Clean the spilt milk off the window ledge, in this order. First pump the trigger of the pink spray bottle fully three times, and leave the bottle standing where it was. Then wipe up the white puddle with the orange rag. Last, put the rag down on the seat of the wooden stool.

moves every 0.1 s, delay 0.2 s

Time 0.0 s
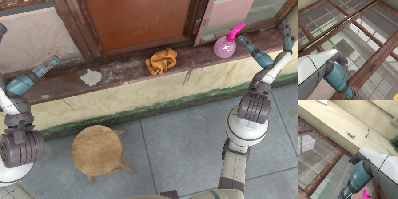C572 R596672360471496596595489528119t521486652i530630654m506630655e605789275 L428631324546491588586530458119t521513652i530370654m506370654e358735243

hold
Ri499500500m500498500
Ri497500500m500476498
Ri494500500m501446482
Ri493500499m502433454
Rm502450448
Rm502477462
Rm501494484
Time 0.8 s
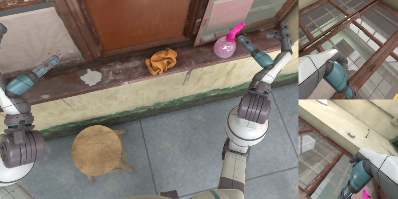C572 R596672360471496596595489528090t521486652i523627654m507566624e605789275 L428631324546491588586530458119t521513652i530370654m506370654e358735243

Rm501498492
Ri499499500m500500494
R502504501498499499500t500503501i499496500
R506509502495498499500t500507501i499493500
R511516504492496498500t500510501i500493499
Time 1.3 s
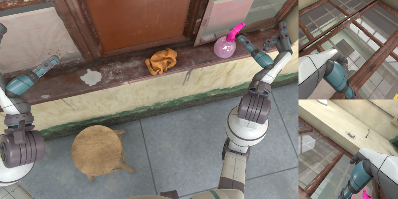C572 R596672360471496596595489528082t521486652i522625654m509554595e605789275 L428631324546491588586530458119t521513652i530370654m506370654e358735243

R514523505489494496500t500511501i500493499
R517527507486492495500t500510500i500493499
R518529508484492495500t500511500e531492482
R518531509484492495500t500511500i500496500e530491483
R517533510483492495500t500504500i500495500e527491486
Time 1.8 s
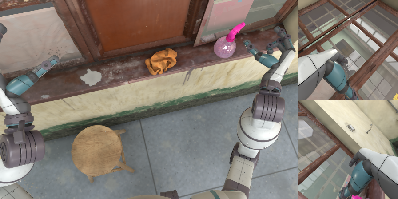C572 R603684363462517591591489540061t522501653i521611655m508554593e614788269 L428631324546491588586530458119t521513652i530370654m506370654e358735242

R514534513483492495500t500504500i500496500e524490489
R511533516484492495500i500496500m500500499
R507533518485492495500t500512500i501489500m500500497
R501532520486493496500t500501500i500500501m501500500
R497526519490496497500t500499500i500502500m500500501
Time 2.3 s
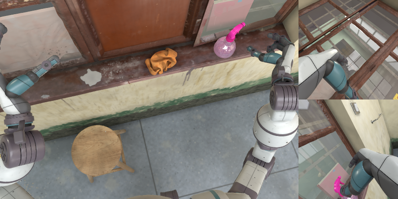C572 R609703369452546575583496556049t522510653i521605655m508555593e627783262 L428631324546491588586530458119t521513652i530370654m506370654e358735243

R494517515494498498500
R494508509
R496503504i500501500
R499501502500500500500
hold
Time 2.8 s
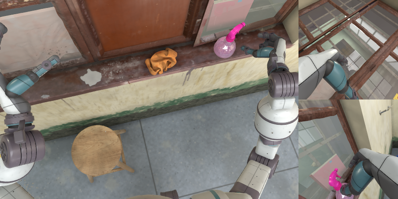C572 R607714377450557565579500561048t522511653i521605655m508555593e630780263 L428631324546491588586530458119t521513652i530370654m506370654e358735243

R500500500
hold
hold
R496502504t500501500
R490506511t500506500i500495500m500500499
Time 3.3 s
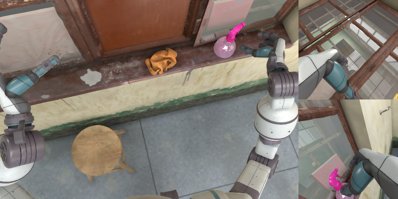C572 R607714377450557565579500561049t522511653i521605655m508555593e630780263 L428631324546491588586530458119t521513652i530370654m506370654e358735243

R486510516t500501500i500499500m500499500
R485511517500500499500t500503500i500497500m500499500
R485512516t500509499i501491499m500500499
R487512515t500501500i500499500m500501500
R488513514t500505500i500495500m500500499
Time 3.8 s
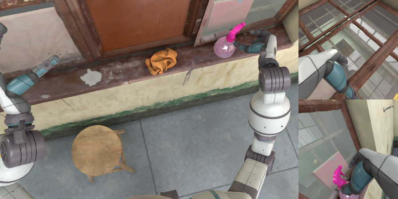C572 R601718384450558565579500561044t522514653i521602655m508554593e628780266 L428631324546491588586530458119t521513652i530370654m506370654e358735243

R490512514t500496500i500504500m500500501
R490511513i500502500
R491510512
R494507508e498501501
R498503503
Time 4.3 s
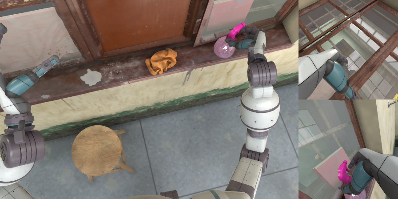C572 R595725391450558565579500561041t522516653i522600655m508554593e623783268 L428631324546491588586530458119t521513652i530370654m506370654e358735243

hold
Rt500501500
Rt500505500i500496500
Rt500508500i500493500
Rt500511500i500490500
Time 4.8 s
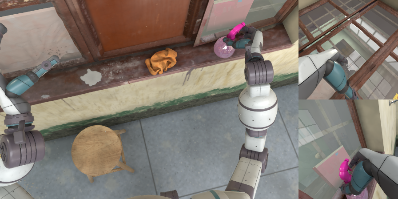C572 R594726393450557565579500561042t522515653i522601655m508554593e622783268 L428631324546491588586530458119t521513652i530370654m506370654e358735243

Rt500511500i501489500
Rt500499500i500499500
Rt500509498i501488498m500500498
Rt502522496i503477495m500499496
Rt502531493i504471493
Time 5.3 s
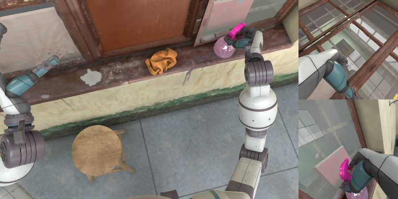C572 R594726392450558565579500561033t522521654i522594655m508554593e622783268 L428631324546491588586530458119t521513652i530370654m506370654e358735243

Rm500500496
Rt501528493i504474493m500500496
Ri504473493m500500496
Ri504473492m500500496
Ri504474493
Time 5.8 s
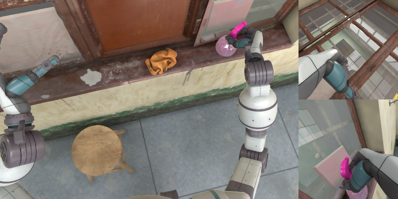C572 R594726393450558565579500561020t522529652i523586654m508554587e622783268 L428631324546491588586530458119t521513652i530370654m506370654e358735243

Rt501513497i502488497m500500499
Rt500500499i500501500m500500502
Rt500499500
Ri500499500
Rt500503500i500495499
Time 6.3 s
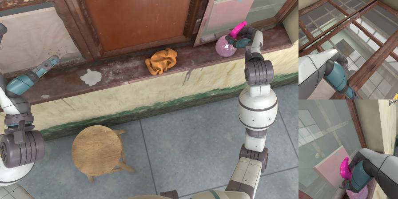C572 R594726393450557565579500561022t522528653i522587654m509554584e622783268 L428631324546491588586530458119t521513652i530370654m506370654e358735243

Ri500495499
Rt501501499i500499499m500500501
Rt500499499i500500499m500500504
Rt500499500i500501500m500500505
Rm500501506
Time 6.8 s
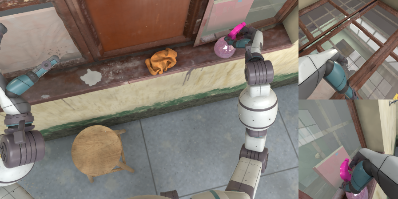C572 R594726393450557565579499561032t522522653i521594655m508554586e622783268 L428631324546491588586530458119t521513652i530370654m506370654e358735243

Rt500512499i501489499m500501502
Rt501524496i503477496m500500497
Rt502531493i504469493
Ri504472493m500500496
Rt501528493i504473493m500500496
